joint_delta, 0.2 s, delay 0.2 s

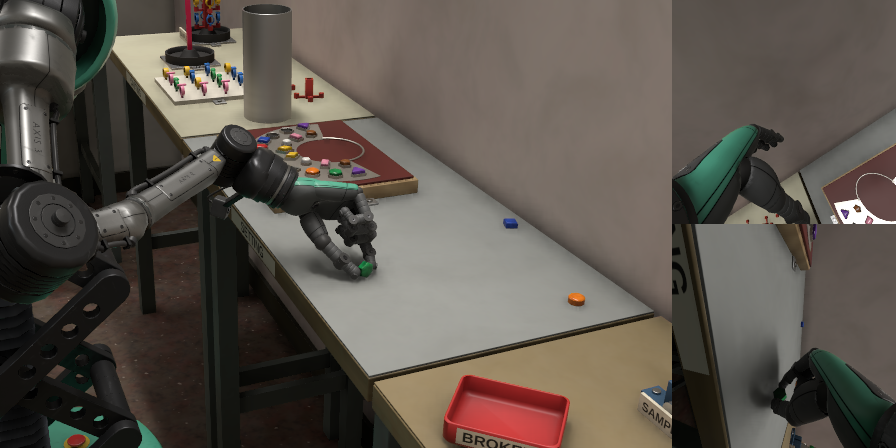R joints -15 56 -9 137 -13 -70 15, 420 -345 16, 28 -70 -66, 93 36 2, 6, tips 16 32 125, 15 62 126, 7 44 68, -10 41 60, -22 40 55. L joints 104 29 -56 86 60 -103 45, 587 119 370, 0 0 -100, -100 0 0, 96, tips 15 12 123, 21 -106 124, 4 -106 125, -13 -107 122, -28 -104 102. Torso joints 217. Base. Camera -35 -1288 563, 37 83 -42, 92 -39 3

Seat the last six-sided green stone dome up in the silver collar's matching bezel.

R501497495494495504502494t501506499i501494499m500500500r500500500l500500500 L501498499498499500499500 B500500500
